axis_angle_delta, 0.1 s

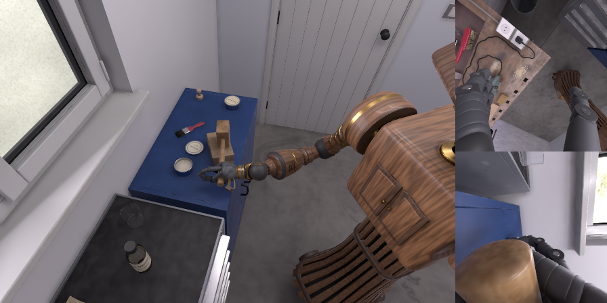R 604 -433 1002, 93 -34 -11, 9 -7 99, 0, tips 0 -12 143, 23 -35 48, 0 -3 147, -23 -33 50. L 506 690 1335, 0 0 -100, 0 -100 0, 126, tips 0 76 145, 23 -74 147, 0 -74 147, -23 -74 147. Camera 704 226 1925, -20 -61 -76, -95 32 -1

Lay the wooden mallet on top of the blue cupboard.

right position: 0.3 -1.0 3.2; rotation: 0.00 -0.97 -0.24 4.1; thumb: 0.0 2.3 -0.9; index: 0.0 4.5 -2.7; middle: 0.0 -0.8 -12.6; ring: 0.0 4.5 -3.1
left position: 0.2 -0.2 0.0; rotation: 0.60 0.80 0.01 0.1
